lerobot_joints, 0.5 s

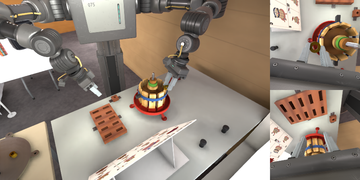R joints 101 32 -114 113 -47 12 -113, 458 -112 223, -11 41 -91, -97 -26 0, 50. L joints 94 43 -99 103 -67 9 -114, 530 228 231, 4 -31 -95, -100 -8 -1, 29. Torso joints 786. Base. Camera 1011 -44 669, -74 16 -65, 24 97 -3
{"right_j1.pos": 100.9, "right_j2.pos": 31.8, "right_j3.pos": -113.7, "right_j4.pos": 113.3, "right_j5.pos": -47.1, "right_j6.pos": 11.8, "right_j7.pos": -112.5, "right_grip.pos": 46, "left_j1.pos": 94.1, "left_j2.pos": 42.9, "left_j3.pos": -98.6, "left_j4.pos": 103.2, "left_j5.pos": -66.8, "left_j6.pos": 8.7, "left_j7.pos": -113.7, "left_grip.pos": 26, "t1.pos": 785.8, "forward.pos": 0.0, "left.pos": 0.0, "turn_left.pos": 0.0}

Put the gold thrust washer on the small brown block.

{"right_j1.pos": 100.9, "right_j2.pos": 31.7, "right_j3.pos": -113.7, "right_j4.pos": 113.2, "right_j5.pos": -47.1, "right_j6.pos": 11.9, "right_j7.pos": -112.5, "right_grip.pos": 46, "left_j1.pos": 100.0, "left_j2.pos": 43.4, "left_j3.pos": -95.2, "left_j4.pos": 121.5, "left_j5.pos": -70.8, "left_j6.pos": 14.7, "left_j7.pos": -113.0, "left_grip.pos": 0, "t1.pos": 785.7, "forward.pos": 0.1, "left.pos": 0.0, "turn_left.pos": 0.0}
